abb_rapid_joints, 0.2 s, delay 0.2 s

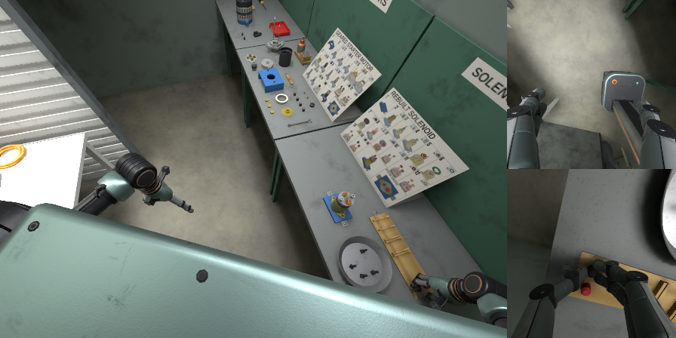R joints -21 45 73 54 -57 -67, 263 -545 823, 2 2 -100, 62 79 3, 7, tips 0 -13 145, 12 10 146, -12 11 147. L joints -27 44 123 38 -88 113, 293 359 980, 0 0 -100, 0 -100 0, 126, tips 0 75 145, 12 -74 147, -12 -74 147. Torso joints 915. Base. Camera 116 16 1660, 49 12 -86, 25 -97 0
T_ROB_R: MoveAbsJ [-21.3,45.2,73.1,53.5,-56.8,-67.1], vmax, fine, tool0;
T_ROB_R: g_MoveTo 6.6;
T_ROB_R: Set_thumb [0.0,-13.5,145.3];
T_ROB_R: Set_index [11.5,9.8,146.5];
T_ROB_R: Set_middle [-11.5,10.6,146.8];
T_ROB_L: MoveAbsJ [-26.7,44.2,123.2,38.4,-88.4,112.6], vmax, fine, tool0;
T_ROB_L: g_MoveTo 126.1;
T_ROB_L: Set_thumb [0.0,75.1,145.4];
T_ROB_L: Set_index [11.5,-74.1,146.5];
T_ROB_L: Set_middle [-11.5,-74.1,146.5];
Set_torso [915.1];
Set_base [0.0,0.0,0.0];

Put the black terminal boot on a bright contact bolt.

T_ROB_R: MoveAbsJ [-21.9,45.8,74.2,53.9,-57.0,-66.3], vmax, fine, tool0;
T_ROB_R: g_MoveTo 0.0;
T_ROB_R: Set_thumb [0.0,-8.3,143.7];
T_ROB_R: Set_index [11.5,6.6,145.3];
T_ROB_R: Set_middle [-11.5,6.3,144.9];
Set_base [-0.1,0.0,0.0];
